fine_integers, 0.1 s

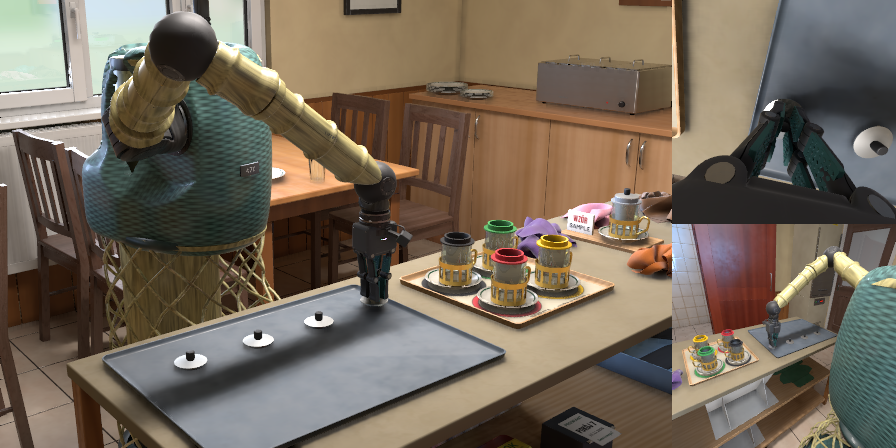R 628 -51 45, 0 0 -100, -18 -98 0, 10. Base. Camera 1636 -1311 669, -63 72 -29, 75 66 -1
62786,-5135,4480,31274,-2780,7,1049,0,0,0

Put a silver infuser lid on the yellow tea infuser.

63648,-3897,8158,31267,-2769,-4,41,-2,4,-1
